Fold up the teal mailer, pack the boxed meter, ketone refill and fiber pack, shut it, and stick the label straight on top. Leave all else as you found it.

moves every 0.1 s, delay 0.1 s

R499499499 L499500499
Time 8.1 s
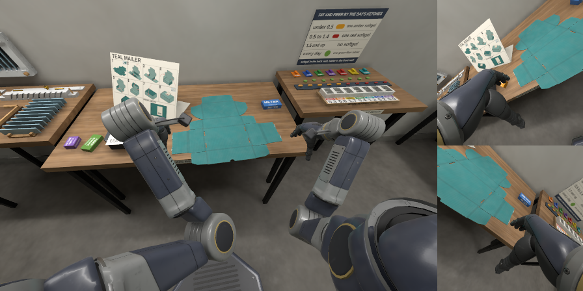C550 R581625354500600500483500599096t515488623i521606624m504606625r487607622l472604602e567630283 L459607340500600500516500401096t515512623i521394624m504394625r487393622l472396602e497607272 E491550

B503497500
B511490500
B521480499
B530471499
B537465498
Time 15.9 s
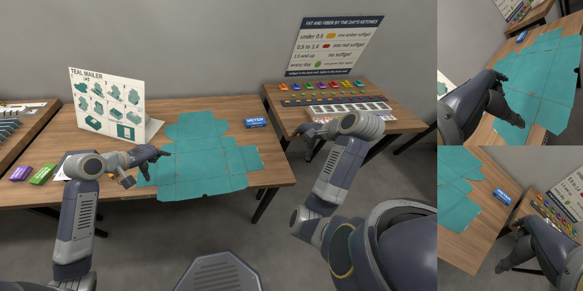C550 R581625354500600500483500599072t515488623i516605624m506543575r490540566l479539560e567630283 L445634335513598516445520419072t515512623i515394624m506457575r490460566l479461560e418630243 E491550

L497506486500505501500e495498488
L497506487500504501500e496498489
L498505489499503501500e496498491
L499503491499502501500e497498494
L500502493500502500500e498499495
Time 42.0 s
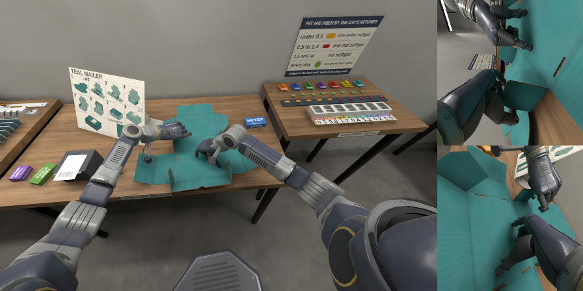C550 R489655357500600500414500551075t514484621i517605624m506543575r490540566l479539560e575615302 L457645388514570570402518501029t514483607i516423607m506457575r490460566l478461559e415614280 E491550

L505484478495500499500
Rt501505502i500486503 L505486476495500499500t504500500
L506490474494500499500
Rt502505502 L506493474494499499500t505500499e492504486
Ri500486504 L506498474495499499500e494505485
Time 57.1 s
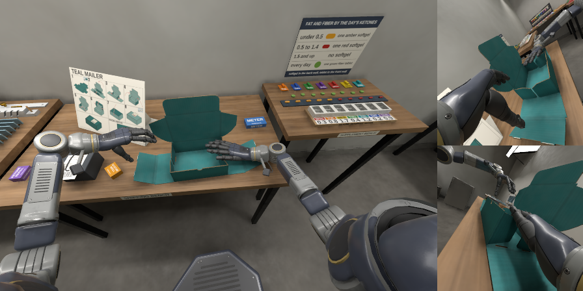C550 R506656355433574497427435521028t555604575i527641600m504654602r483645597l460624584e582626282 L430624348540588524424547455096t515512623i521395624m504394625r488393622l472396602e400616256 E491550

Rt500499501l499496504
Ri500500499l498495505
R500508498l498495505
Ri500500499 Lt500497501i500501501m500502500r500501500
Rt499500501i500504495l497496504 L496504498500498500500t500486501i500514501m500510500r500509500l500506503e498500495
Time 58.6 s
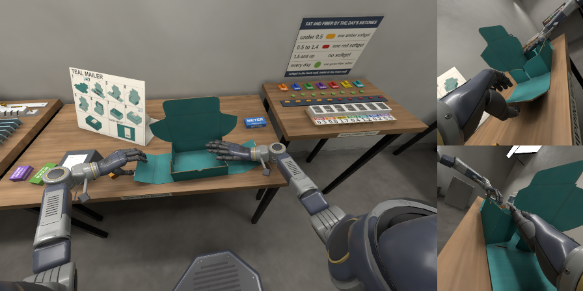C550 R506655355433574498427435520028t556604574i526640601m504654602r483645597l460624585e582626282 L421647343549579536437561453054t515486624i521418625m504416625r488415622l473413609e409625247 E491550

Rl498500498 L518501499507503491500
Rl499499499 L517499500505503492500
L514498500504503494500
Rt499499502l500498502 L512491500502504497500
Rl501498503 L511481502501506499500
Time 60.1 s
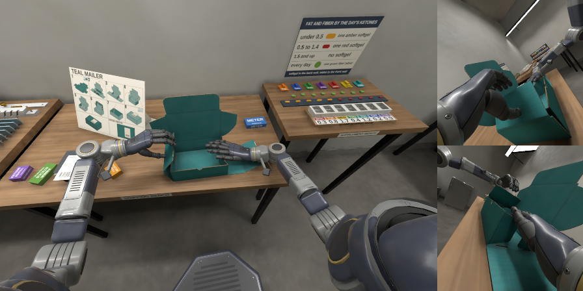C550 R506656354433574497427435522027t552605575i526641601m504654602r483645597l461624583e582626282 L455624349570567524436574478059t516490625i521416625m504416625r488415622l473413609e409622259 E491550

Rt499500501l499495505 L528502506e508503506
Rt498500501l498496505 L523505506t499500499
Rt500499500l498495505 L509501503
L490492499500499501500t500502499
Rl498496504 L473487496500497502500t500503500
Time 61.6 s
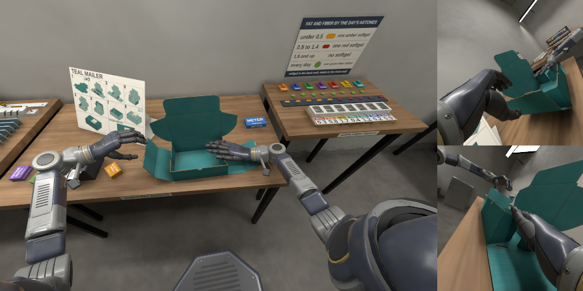C550 R506656355433574497427435522027t552605574i526641601m504654602r483645597l460623585e582626282 L427622347561569539442572462061t515491625i521416625m504416625r488415622l473413609e406622251 E491550

Rt498500501
hold
hold
Rt498500501 L493508494500498500500t500496500i500505500m500505500r500505500l500506500
L486518489501497499500
L487529489502496498500t500496500i500505500m500505500r500505500l500505500
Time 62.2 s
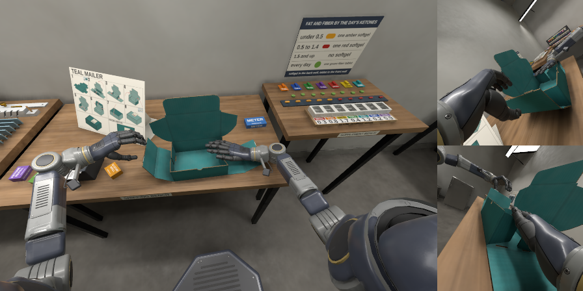C550 R506656354433574497427435522027t550605574i526641600m504654602r483645597l460623585e581626281 L426624346560569540442572462059t515491625i521417625m504417625r488416622l473414609e406623250 E491550

L496537491502497496500t500496500i500504500m500504500r500504500l500503500
L511537496503498495500
L524530502503499496500i500501500m500501500e517510496
L532517504503500497500t500488498i500506499m500503499e515507497
L534505504502502497500t500497499i500501500m500501500e514507498
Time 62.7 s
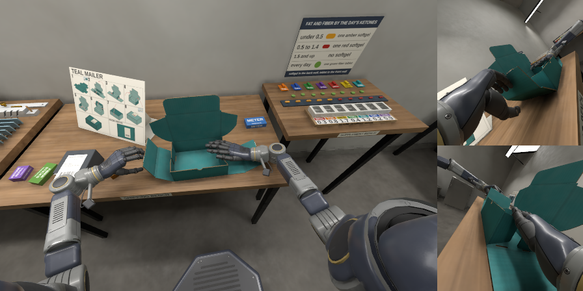C550 R506656355433574497427435522027t550605574i526641600m504654602r483645597l460623585e582626282 L428641343563562546450578463047t515485625i521423625m504423625r488422622l473420609e415629246 E491550

L531497504501502498500t500501500i500499500m500499500e511505500
L525493503501502499500t500505501i500496501
L520490503501503499500i500497501
L516487504501504498500i500497501
L516486506501507498500
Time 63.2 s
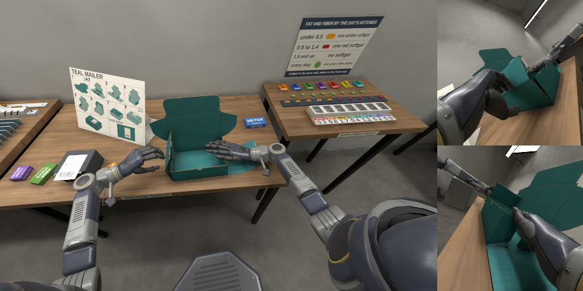C550 R506656355433574497427435521027t549605574i526641600m504654602r483645597l460623585e581626282 L443640345567559545451581467045t515483625i521424625m504423625r488422622l473421609e420631246 E491550

L516488507501511499500
L514493507501511499500
L511498507501510499500
L511500506500510499500
L510500505499510501500
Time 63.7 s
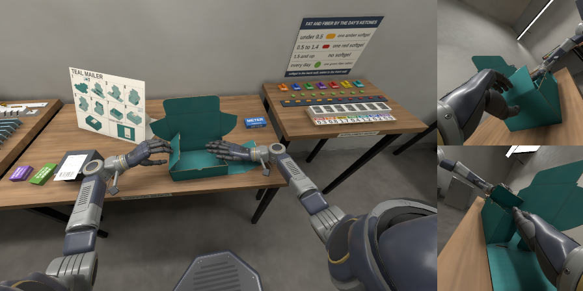C550 R506656354433574497427435521027t549606574i526641600m504654602r483645597l460623585e581626281 L451635348576556534449583477046t515484625i521422626m504423625r488422622l473421609e415627255 E491550

L508501504498507507500i500500499
Rl499496504 L507501502496504514500
L506501501493502517500e486490504
Rt499500502 L505501501491502516500i501500500
Rl499497504 L506503500490503516500
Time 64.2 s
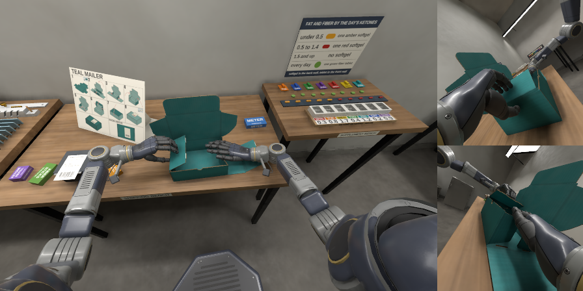C550 R506656354433574497427435521027t549606574i526641600m504654602r483645597l460622585e581626281 L454636350571567522436574480046t515484625i521422625m504423625r488422622l473421609e410621262 E491550

Rl499496504 L506505500490504516500i500501501m500501501
Rt501499501l499497504 L506507499490505515500
Rt499499500 L506508499490505515500
Rt500499500 L506509499490505516500
Rt502499500l498496504 L505510498491506515500
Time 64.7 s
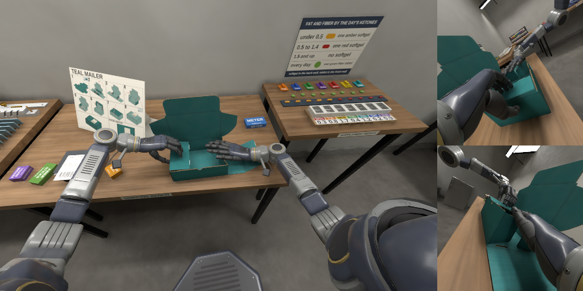C550 R506656354433574498427435521027t551605575i526641600m504654602r483645597l460624584e581626281 L457639349546589501414544474046t515484625i521423626m504423626r488422622l473421609e405613270 E491550

Rt501500501l498495505 L505512498491506514500
Rt500500501 L504512498492505513500e500483520
Rt498500501 L503507499495504509500
Rt501499501l498496504
L500500499m499502499
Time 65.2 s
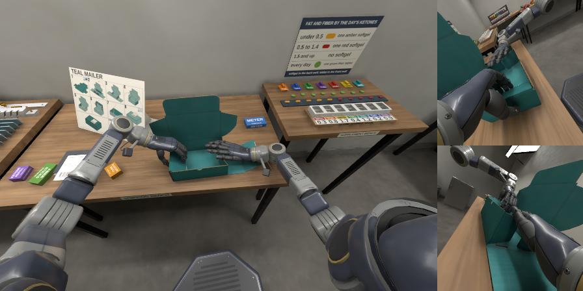C550 R506656354433574497427435521027t551605574i526641600m504654602r483645597l460623585e581626281 L458645348522596483404518478046t515484625i521423626m504423626r488422622l473421609e404605280 E491550

Rt501499501i500500499
Rt501499501 Lt500499499
Ri500500499l497496504
Rt500499501i501504495
Lt500499500i500506499r500504500l500505500
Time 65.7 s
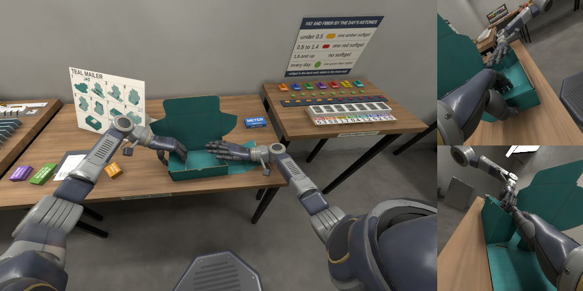C550 R506656354433574497427435522026t552605574i526639603m504654602r483645597l460622586e581626281 L458645347522596483404518478046t515484624i521423626m503424625r488422622l473421609e404605280 E491550

R500507500t501499501l498497504 L499502500m501500500r500505500
R500507501t500499501 L498504500499501499500t500500501i500506500r500505500l500505500
Ri500503496 L498505500498501499500i500504500r499500500l500505500
Rl498496505 L497505500498501499500t500499500i500499500r500501500
L497505499t501492499i500502499m500501500r500501500
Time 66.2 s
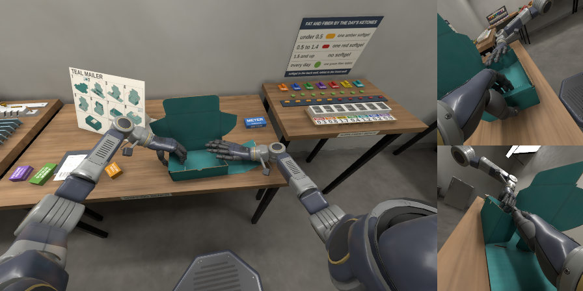C550 R506656355433574498427435521028t552604574i527640601m504654602r483645597l460624584e581626282 L457646347523596481404519479043t515485625i521430626m504424625r487425622l473428609e405605281 E491550

Rt500500501 L497505499498501500500i500503499
Rl498495505 L497506499498501499500t500493499i500504499m500502500l500501500
L497505500498501499500t500496500i500504500m500503500l500502500
Rt498500501l497496504 L497505500498501499500t500496500i500505500r500501500l500503500
Rl497495504 L497505499t500495500i500505500m500503500r500501500l500501500
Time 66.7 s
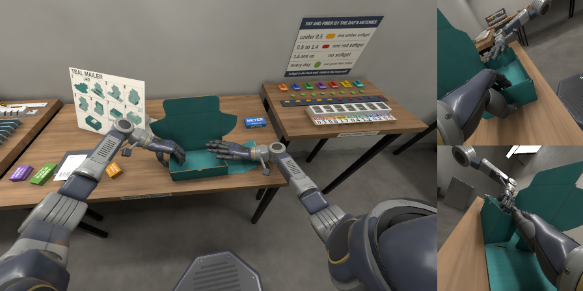C550 R506655355433574498427434520028t553604575i526640601m504654602r483645597l461623585e581626282 L456648347524594478404520480032t516476624i521431625m504427625r488426622l473430609e406605282 E491550

Rl496496503 L497505499499501500500t500494499i500506499m500504500r500502500
L497506499498502500500t500493499i500508499m500504500l500501500
Rl496496502 L497507499498502499500t500493498i500509498m500504499r500502500l500501500
Rt499500500l496496502 L497507499t500493498i499510498m500504499r500502500
Rl496496502 L497507499t500493498i499511498m500504499l500501500
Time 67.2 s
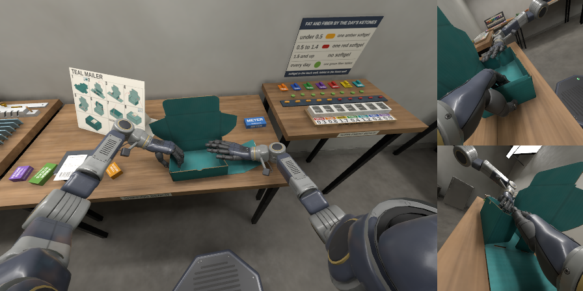C550 R505655355433574499427434520027t552605575i526640601m504654602r483645597l461623586e581626282 L455650347525594475404522482023t516469623i521433625m504430625r488428622l473431609e407604284 E491550

Rl496496502 L498506499499500501500t500493498m500504499r500502499
Rl497497501 L499506499t500493498i500511497m500504499r500502499
Rl497498500 Lt500492498i500512497
Rl497498499 L500507499t499491498i500512497m500504500l500501500
R499509499l497499499 L500509499t499490498i499512497r500501500
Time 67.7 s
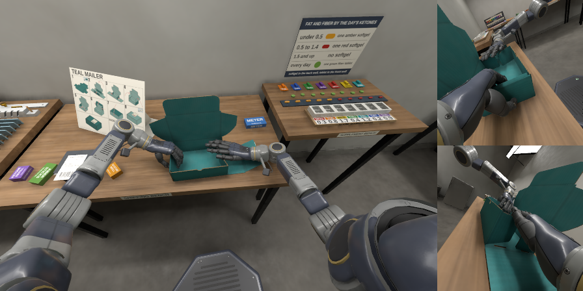C550 R506655355433574499427434520027t551605574i526640601m504654602r483645597l460623585e581626282 L454651347525593475404521482016t517465622i521436625m504434624r488431621l473431609e407604284 E491550

Rl497499498 L500510499499501501500t499489497i499513496m500504499
Rt500499502l498501497 L501511499t499488496i499513496m500504499l500501500
Rt500499502l499502496 L501510499499500501500t499487496i499513496r500501500
Rl500499501 Lt500485495m500503500
Rt499499503 L501509499t501485494i500512496r500501500l500501500
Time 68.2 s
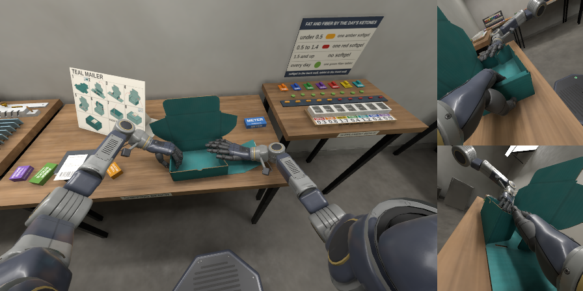C550 R505656355433574496427435523027t553605573i526640601m504654602r483645597l458623582e581626283 L454652347524593474404520483009t517463622i521440624m504439623r488432621l473432609e408604285 E491550

Rl502499504 Lt501484494i500512496m500502499r500502500
Rl502499503 Lt501483494i500512496m500502499
Rt497499503 Lt500482493i499513495r500502500l500501500
Rt496499503l501497504 Lt500481492m500502499r500502500
hold
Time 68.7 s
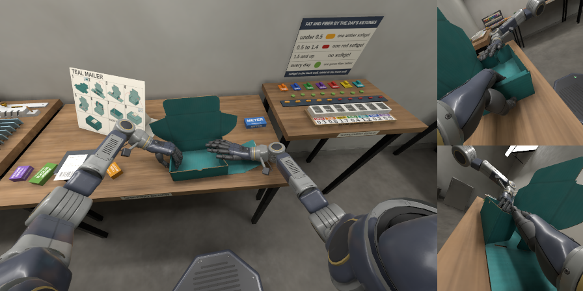C550 R506656356433574496427435523027t554605574i526641601m504654602r483645597l460624583e581626283 L454652347523594474403520484007t518462621i521442624m504440623r488435621l473433609e408604285 E491550

R499506500t498499503 L502511499498499500500t500487495i499510497m500501500l500501500
R499507501t499499503l501499502 L503514499t499491497i499508497m500499500
R499507502t499499503l500498503 L503517499497499501500t499494498i499506498m500498501
R499507502 L503521499496499501500t498495499i500504499
Rt497500502l499496504 L503523499495499501500t498496500m500498501
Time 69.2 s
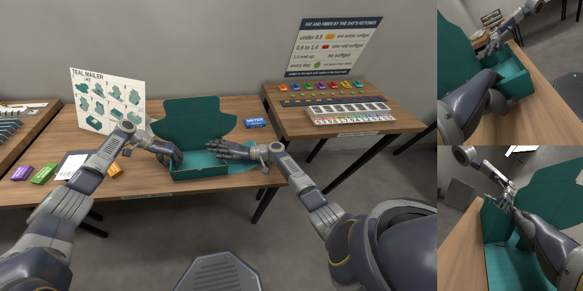C550 R505656357433574497427435522028t553604575i526641601m504654602r483645597l461624583e581625285 L454653348522594475403518485007t518463621i520443624m504439624r488436621l472434609e409604286 E491550

R500507501l499496505 L502523498493499501500t498496499i500502499
Rt498500500 L501523497t498496499
Rt497501500 L501522497t498496499m500499500
Rt499500500 Lt498497499i500501500r500499501
Rl499496505
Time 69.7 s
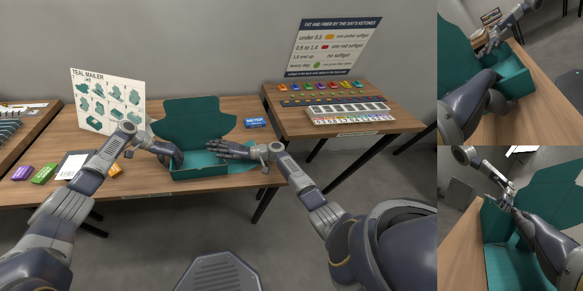C550 R505656358433574497427435522028t551604576i526641601m504654602r483645597l461624584e581625285 L454655349521595478403518485010t518466623i521444623m504438624r488436621l471434609e409604287 E491550

Rt500500499 Lt498495499m500501500
Rl499495505
Rt500501499l499494506
Rt501500499 Li500502500
Rt501500500l498497503
L501520496490500502500t499493498m500501500r499500500
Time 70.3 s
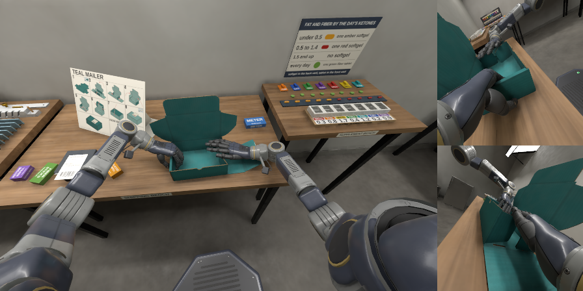C550 R505656358433574498427435521027t551605574i526641600m504654602r483645597l461622586e581625285 L454655349521595478403518485010t518466623i521444624m504438624r488437621l471434609e409604286 E491550

L502515496490500507500t499489497i500504499m500502500
L503510496490501513500t499488496i500505498
R498507500t499500500 L504506497491502516500t499488496i500506498m500503499r500501500e504487514
R498505499 L504504497493502516500t500487496i499506498r500500501e503485514
R498496498l497496504 L502504497495501511500m500502500r500498502l500501500
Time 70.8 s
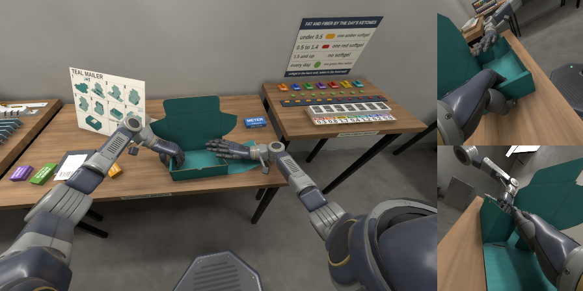C550 R505656357433574498427435521027t552605574i526641600m504654602r483645597l461623585e581625284 L454654348507596475401503485009t517466623i521446624m504440624r487435620l472434609e408601287 E491550

R500486498497500499500 Lt500485495
R505480498500500497500t501500501l498498502 Lt501484494m500501500
R511478499504499495500t503500500l501502498e514493499 Lt501484495i500506498m500502500l500501500
R519474501506500493500t504499500l502503497e519489501 L500505496
R526469504506501491500t503499500 Lr500498502
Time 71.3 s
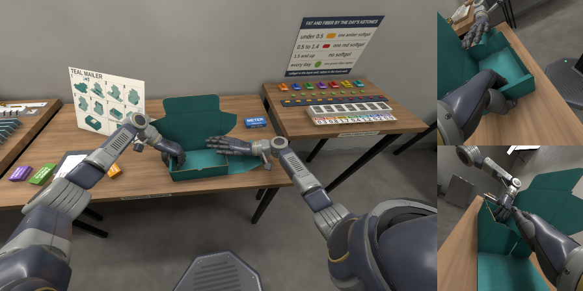C550 R507648356437577499424438520027t552605575i526641600m504654602r483645597l458620588e585624282 L455654347498596473401495486007t516466624i520446624m504442624r488435619l472435609e408599288 E491550

R531467507504502491500 Ll500501500
R532468509503503493500
R531470509502503494500 Lr500498502
R527474508501503494500 Ll501501500
R522478507501503495500e515484506 Lr500497502
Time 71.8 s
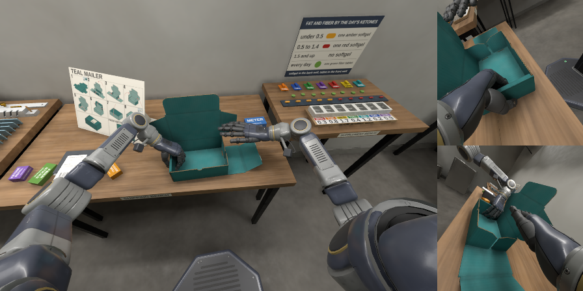C550 R524632361449586508416448519028t556604574i526641600m504654602r483645597l460622586e595616283 L454654347498596472401494486006t516466624i521446624m504444624r488435619l472437609e408599288 E491550

R518483505501502496500
R510490502
hold
R499500500501500500500
Lr500497502
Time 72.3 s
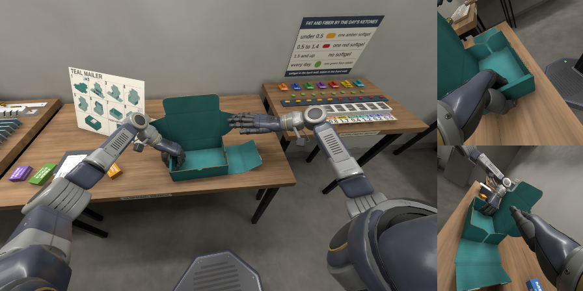C550 R532624363454588510414453521028t556604574i526641600m504654602r483645597l460622586e600611285 L454654347498596472401494486006t516465624i521446625m504444624r488434619l473437609e408599288 E491550

hold
Rt510492504i499498502m500498502r500500501 Lr500496503
Rt523467520i497487512m500488511r501495506l501499501
Rt514437538i496478517m500473519r502488511l503497504
Rt480415545i496471518m500465517r504472520l507491510
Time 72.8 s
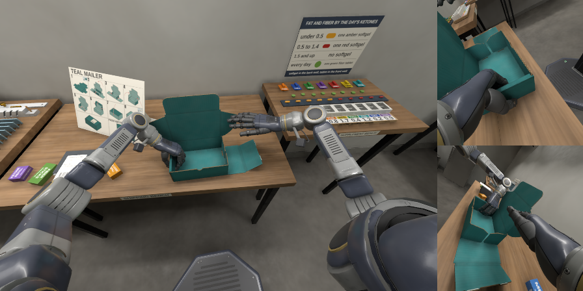C550 R532624363454588511414453521033t566595580i525636606m504650606r483644599l460622586e600611285 L454654347498596472401494486006t516465624i521446625m504444624r488434619l473437609e408599288 E491550

Rt441414531i498478512m500470512r503476515l510483515
Rt449444513m500482506r502483509l508488510
Rt466471499m500489502r501487505l504494505 Li500507497
Rt488489497l502497502
R501500499t493503500i500494501m500493500r501489502l501494504
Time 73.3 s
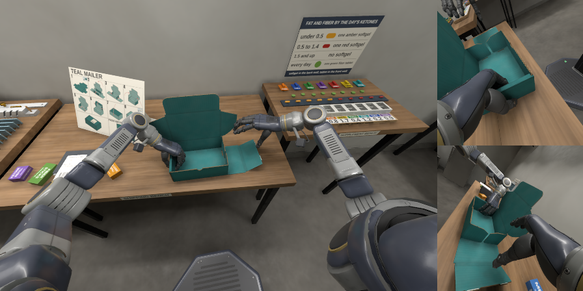C550 R532624363454588511414453521096t522493625i521605624m504609626r487613619l471607600e600611285 L454654347498596472401494486006t516465624i521446625m504444624r488434619l473437609e408599288 E491550

R508505502500502500500t497514501i500486501m500488500r501486501l502489506 Lr499496503
R515512505500505502500t499515501i500486501m500488500r500487500
R520521506501506503500t500511500i500489500m500488500r500487500l501493504
R522528506502506504500t500508499i500496500m500488500r500488500l500493503 Lt502484494
R515532503502504505500t500503500i500496500m500495500r500494500l500491503e492512489
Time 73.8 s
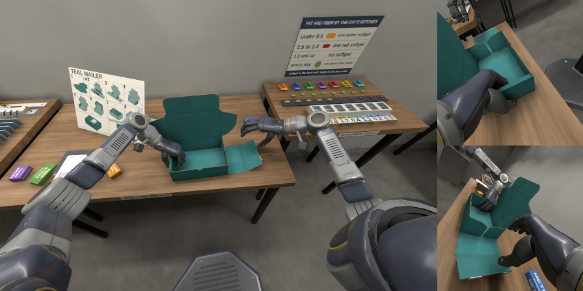C550 R538629366453587514417451525072t515505625i521590626m504594625r487593621l472596607e599614282 L454654347498596472401494486006t516465624i521446624m504444624r487434619l473437609e408599288 E491550

R506533500501502505500t500503500i500496500m500495500r500496500l500495502
R502529499501501504500t500504500i500498500m499500500l500496500
R501523498502500504500t500514499i499495500m500497500
R497515495503499507500t500503500i500498500m500498500r500499500
R491509493504498510500t500496500i500499500l500501500
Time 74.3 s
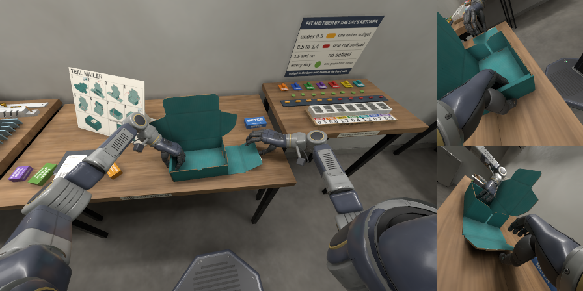C550 R542646367446582519423442527057t515513624i521585626m504586625r488586621l473586609e594620277 L454654347498596472401494486006t516465624i521446624m504444624r487434619l473437609e408599288 E491550

R486503493504497511500
R484499494503496511500i500501500
R484498495502496508500
R486495496501497505500
R488486497501496503500e502497506 Lt503484494
